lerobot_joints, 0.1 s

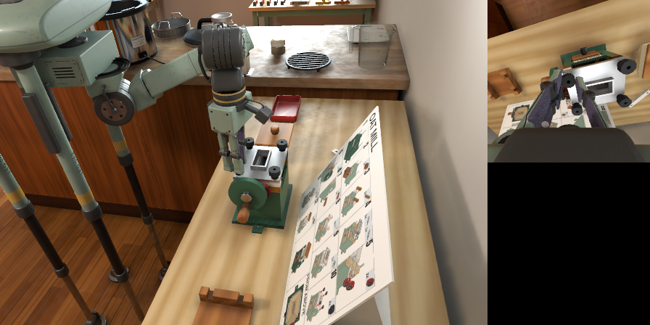R joints -15 108 70 94 -111 -107 115, 619 -281 175, 0 0 -100, 36 93 0, 23. Torso joints 619. Base. Camera 750 -908 645, -15 79 -60, 99 12 -9
{"j1.pos": -14.9, "j2.pos": 108.5, "j3.pos": 70.4, "j4.pos": 94.2, "j5.pos": -111.0, "j6.pos": -107.3, "j7.pos": 115.5, "grip.pos": 19, "t1.pos": 619.0, "forward.pos": 0.0, "left.pos": 0.0, "turn_left.pos": 0.0}

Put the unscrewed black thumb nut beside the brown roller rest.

{"j1.pos": -15.7, "j2.pos": 110.6, "j3.pos": 72.2, "j4.pos": 94.2, "j5.pos": -112.9, "j6.pos": -105.2, "j7.pos": 103.8, "grip.pos": 12, "t1.pos": 618.6, "forward.pos": 0.0, "left.pos": 0.0, "turn_left.pos": 0.0}
